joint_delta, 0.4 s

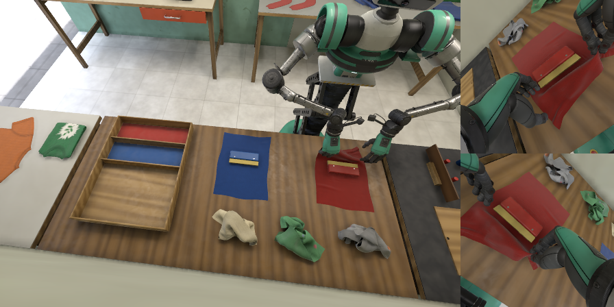R joints 45 43 -63 114 42 -78 55, 413 -86 63, -29 5 -96, 95 16 -28, 0, tips 15 40 125, 24 51 126, 5 50 125, -13 47 121, -27 49 110. L joints 62 52 -86 120 39 -66 71, 403 94 62, -18 -7 -98, -98 14 17, 54, tips 14 -12 124, 21 -82 126, 4 -80 126, -12 -80 122, -28 -83 110. Torso joints 312. Base. Camera 976 -518 962, -47 -5 -88, -12 99 1

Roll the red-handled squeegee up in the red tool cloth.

Rt503530486i495482492m500493497r500501500l500500500 L461520484542368514564502t501500501i500500500m500497500r500497500l500499500 B500500500
